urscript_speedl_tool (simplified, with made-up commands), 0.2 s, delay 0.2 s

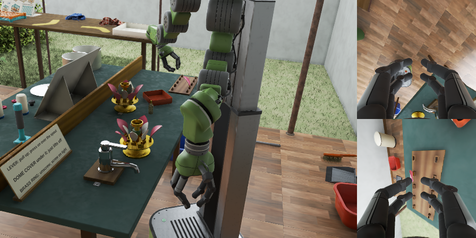R 22 663 2089, 57 81 -14, -79 59 15, 17, tips 19 -16 146, 18 17 147, -18 16 147, -18 -17 147. L 70 586 738, 0 100 0, -96 0 -29, 17, tips 18 16 146, 18 -16 146, -18 -16 147, -18 16 146. Base. Camera 796, 3 43 90, 100 -6 0

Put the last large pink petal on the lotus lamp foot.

right: speedl(in_tool([0.001, -0.011, 0.044, 0.00, 0.01, 0.02]), a=5)
right: rq_move(221)
right: set_thumb([0.000, 0.000, 0.000])
right: set_index([0.000, 0.000, 0.000])
right: set_middle([0.000, 0.000, 0.000])
right: set_ring([0.000, 0.000, 0.000])
left: speedl(in_tool([0.000, 0.000, 0.000, 0.00, 0.00, 0.00]), a=5)
left: rq_move(222)
left: set_thumb([0.000, 0.000, 0.000])
left: set_index([0.000, 0.000, 0.000])
left: set_middle([0.000, 0.000, 0.000])
left: set_ring([0.000, 0.000, 0.000])
set_base([0.000, 0.000, 0.00])
